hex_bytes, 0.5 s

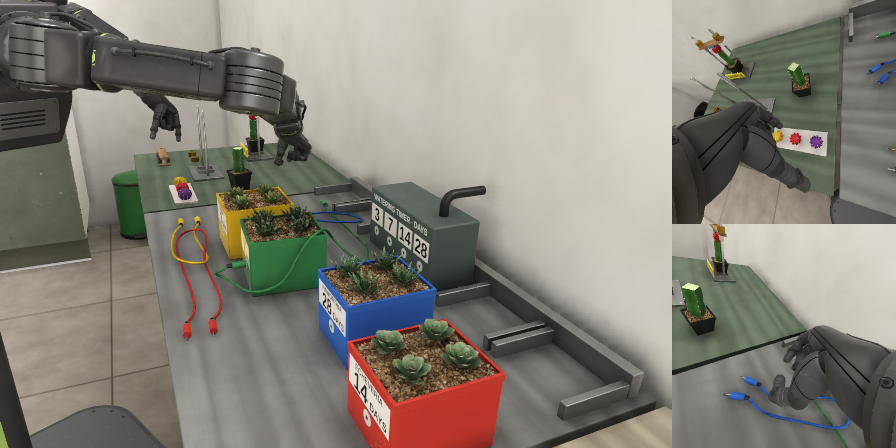R -122 352 1228, -31 93 19, 53 1 85, 11, tips 14 23 90, 15 56 91, 5 36 62, -8 34 56, -18 33 51. L -431 304 1307, 0 95 -30, -44 -27 -86, 53, tips 12 5 105, 12 -84 105, 5 -37 63, -8 -34 55, -18 -33 50. Base. Camera 1300, 0 38 92, 100 -1 0

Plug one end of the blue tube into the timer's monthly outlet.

714892AFA80F8067B8DCB800800800800800800800800800800800800800800800800800800800800800595800800800800800800800800800800800800800800800800800800
